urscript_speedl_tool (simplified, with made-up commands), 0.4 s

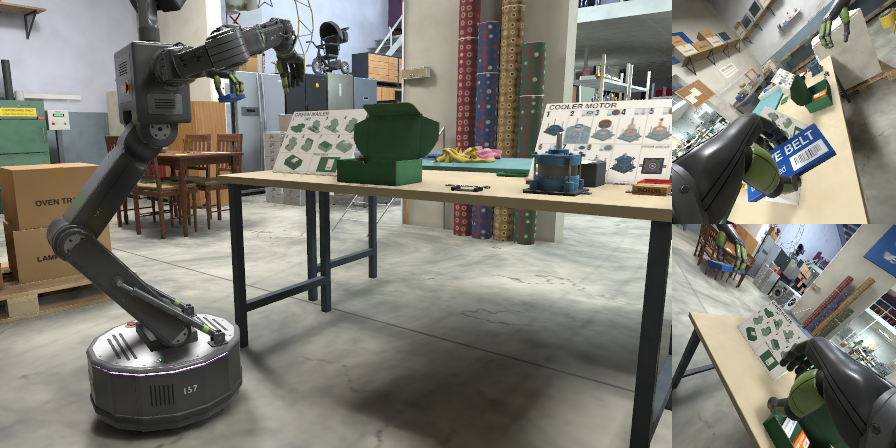R -156 -138 1761, 4 94 35, 11 -35 93, 50, tips 15 14 125, 21 79 125, 4 79 125, -12 80 122, -28 82 109. L -421 -136 2159, 33 94 -10, -90 35 26, 50, tips 15 -11 125, 20 -76 125, 5 -76 126, -13 -75 122, -28 -73 109. Base. Camera 968, 0 18 98, 100 1 0

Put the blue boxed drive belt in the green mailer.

right: speedl(in_tool([0.000, -0.001, -0.001, 0.00, 0.00, 0.00]), a=5)
right: rq_move(122)
right: set_thumb([0.000, 0.000, 0.000])
right: set_index([0.000, 0.000, 0.000])
right: set_middle([0.000, 0.000, 0.000])
right: set_ring([0.000, 0.000, 0.000])
right: set_little([0.000, 0.000, 0.000])
left: speedl(in_tool([0.002, 0.000, -0.001, 0.00, 0.00, 0.00]), a=5)
left: rq_move(163)
left: set_thumb([0.000, 0.000, 0.000])
left: set_index([0.000, 0.000, 0.000])
left: set_middle([0.000, 0.000, 0.000])
left: set_ring([0.000, 0.000, 0.000])
left: set_little([0.000, 0.000, 0.000])
set_base([0.059, -0.307, 0.154])
